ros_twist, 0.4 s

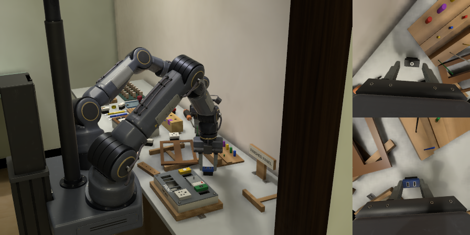R 492 27 793, 0 0 -100, 87 -50 0, 43. L 621 352 812, 0 0 -100, -75 -66 0, 60. Base. Camera -200 -1285 1576, 37 86 -36, 92 -40 -2

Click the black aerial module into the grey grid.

right_twist: {linear: {x: 0.001, y: -0.001, z: 0.027}, angular: {x: 0.00, y: 0.00, z: 0.01}}
right_gripper: {position: 0.033}
left_twist: {linear: {x: 0.000, y: 0.000, z: 0.000}, angular: {x: 0.00, y: 0.00, z: 0.00}}
left_gripper: {position: 0.060}
cmd_vel: {linear: {x: 0.000, y: 0.000}, angular: {z: 0.000}}
